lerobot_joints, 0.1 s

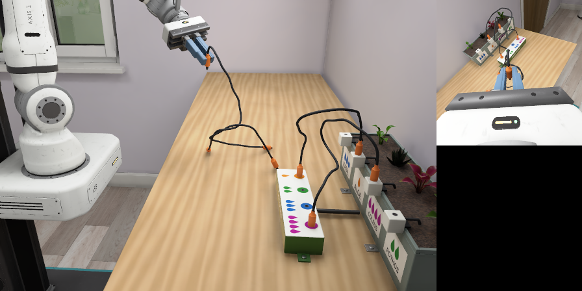R joints -42 -4 129 -63 69 -53, 443 93 289, 59 -59 -55, -76 -64 -12, 12. Torso joints 382. Base. Camera 544 -823 464, -7 91 -41, 100 8 0
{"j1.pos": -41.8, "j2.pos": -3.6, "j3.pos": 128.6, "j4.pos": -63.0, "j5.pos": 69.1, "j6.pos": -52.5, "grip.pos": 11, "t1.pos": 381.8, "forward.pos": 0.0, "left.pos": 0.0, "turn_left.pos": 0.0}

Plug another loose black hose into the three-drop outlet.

{"j1.pos": -39.0, "j2.pos": -0.4, "j3.pos": 135.5, "j4.pos": -71.1, "j5.pos": 69.4, "j6.pos": -43.0, "grip.pos": 0, "t1.pos": 381.8, "forward.pos": -0.1, "left.pos": 0.0, "turn_left.pos": 0.0}
